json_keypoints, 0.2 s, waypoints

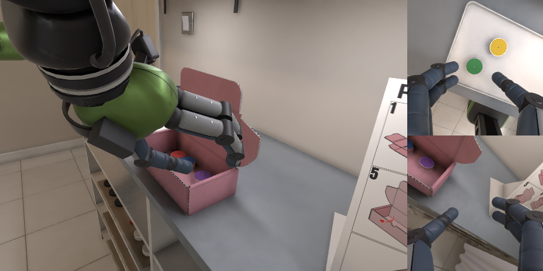R 427 -199 173, 75 -5 -66, 44 -71 55, 50, tips 0 -34 145, 12 33 147, -12 33 146. L 530 458 91, 20 7 -98, 33 -94 0, 49, tips 0 34 145, 12 -32 147, -12 -33 147. Base. Camera 277 -385 313, 56 71 -42, 80 -60 5
{"right": {"points": [337.8, -192.7, 252.9, 412.0, -174.5, 154.0, 442.7, -224.0, 192.8], "thumb": [0.0, -34.0, 145.2], "index": [11.5, 32.9, 146.6], "middle": [-11.5, 33.1, 146.2]}, "left": {"points": [505.5, 449.5, 208.2, 541.2, 424.9, 91.0, 518.1, 490.2, 90.8], "thumb": [0.0, 34.0, 145.5], "index": [11.5, -32.3, 146.8], "middle": [-11.5, -32.5, 146.7]}, "base": [0.0, 0.0, 0.000]}

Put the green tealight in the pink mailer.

{"right": {"points": [337.7, -192.7, 253.0, 411.9, -174.6, 154.0, 442.7, -224.2, 192.9], "thumb": [0.0, -34.2, 145.2], "index": [11.5, 33.0, 146.5], "middle": [-11.5, 33.2, 146.1]}, "left": {"points": [506.5, 450.1, 176.2, 543.5, 421.7, 59.0, 517.7, 494.8, 58.8], "thumb": [0.0, 38.0, 145.5], "index": [11.5, -37.3, 146.8], "middle": [-11.5, -36.5, 146.7]}}
